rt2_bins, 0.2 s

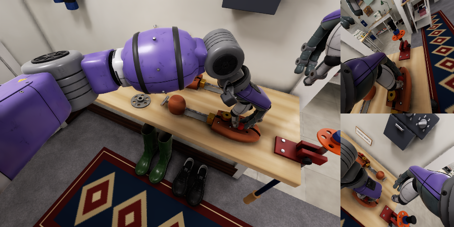R 470 -193 231, 0 0 -100, 99 -13 0, 18, tips 15 30 124, 24 63 126, 6 63 125, -10 40 66. L 475 -131 60, 0 1 -100, -23 97 1, 9, tips 16 -32 124, 23 -58 126, 6 -52 125, -10 -43 56. Base. Camera 179 14 404, 65 12 -75, 18 -98 0

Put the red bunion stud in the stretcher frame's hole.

0 128 128 128 128 128 128 206 128 128 128 128 128 128 128 128 128 128 128 128 128 128 125 128 128 128 255 128 128 128 128 128 128 128 128 128 128 128 128 128 128 128
